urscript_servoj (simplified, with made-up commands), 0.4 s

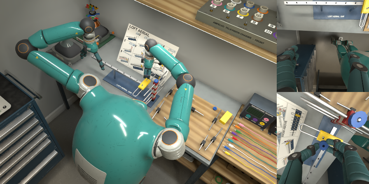R joints 110 8 -72 61 94 -92 -135, 450 155 188, -1 0 -100, -86 -51 0, 15, tips 0 -17 145, 12 16 146, -12 16 146. L joints 93 130 -51 135 -50 100 -55, 215 377 334, 0 0 -100, 0 -100 0, 126, tips 0 75 145, 12 -74 147, -12 -74 147. Torso joints 466. Base. Camera -361 -315 1186, 52 34 -78, 60 -80 6
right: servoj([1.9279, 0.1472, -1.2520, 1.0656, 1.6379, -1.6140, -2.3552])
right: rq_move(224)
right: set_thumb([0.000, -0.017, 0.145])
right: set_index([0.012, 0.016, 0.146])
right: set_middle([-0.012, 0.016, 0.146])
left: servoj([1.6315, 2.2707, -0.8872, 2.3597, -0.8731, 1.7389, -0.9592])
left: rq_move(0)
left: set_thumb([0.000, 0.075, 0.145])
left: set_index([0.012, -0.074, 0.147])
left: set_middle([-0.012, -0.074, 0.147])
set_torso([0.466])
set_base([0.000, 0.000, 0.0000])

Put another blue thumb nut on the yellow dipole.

right: servoj([1.8835, 0.1481, -1.2709, 1.0772, 1.6074, -1.5833, -2.3591])
right: rq_move(254)
right: set_thumb([0.000, -0.006, 0.141])
right: set_index([0.012, 0.007, 0.143])
right: set_middle([-0.012, 0.008, 0.143])
left: servoj([1.6316, 2.2722, -0.8878, 2.3602, -0.8728, 1.7386, -0.9605])
set_base([0.000, 0.000, 0.0001])
